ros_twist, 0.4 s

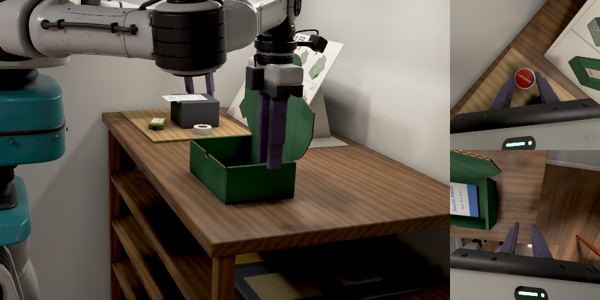R 456 -272 123, 0 0 -100, -2 -100 0, 30. L 607 570 48, 24 30 -92, 77 -64 -1, 51. Base. Camera 22 -1213 430, 34 90 -27, 94 -34 3

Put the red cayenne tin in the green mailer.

right_twist: {linear: {x: 0.000, y: 0.000, z: 0.000}, angular: {x: 0.00, y: 0.00, z: 0.00}}
right_gripper: {position: 0.030}
left_twist: {linear: {x: -0.015, y: -0.045, z: 0.183}, angular: {x: 0.01, y: 0.01, z: -0.06}}
left_gripper: {position: 0.045}
cmd_vel: {linear: {x: 0.000, y: 0.000}, angular: {z: 0.000}}
